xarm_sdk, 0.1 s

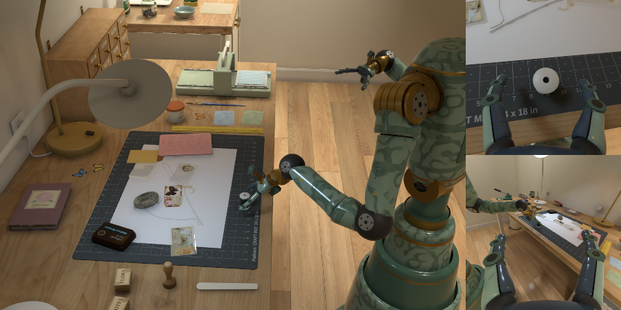R 356 -65 245, -2 100 -7, 98 3 17, 83, tips 0 -50 96, 0 49 97. L 331 369 39, 57 40 -72, 57 -82 0, 83, tips 0 47 97, 0 -47 97. Camera -513 1136 940, 63 -54 -56, -65 -76 0
right.set_servo_cartesian([355.7, -64.7, 245.0, 112.1, -79.2, 159.5])
right.set_gripper_position(850)
right.move_thumb(0.0, -49.5, 96.4)
right.move_index(0.0, 49.0, 96.9)
left.set_servo_cartesian([331.3, 369.2, 38.5, 179.9, -44.0, 34.8])
left.set_gripper_position(846)
left.move_thumb(0.0, 47.0, 96.5)
left.move_index(0.0, -46.8, 97.3)

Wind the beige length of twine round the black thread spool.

right.set_servo_cartesian([355.6, -64.7, 245.1, 111.8, -79.1, 159.8])
left.set_servo_cartesian([328.9, 369.3, 63.4, 179.9, -43.8, 34.5])
left.set_gripper_position(777)
left.move_thumb(0.0, 42.5, 95.9)
left.move_index(0.0, -42.9, 96.7)
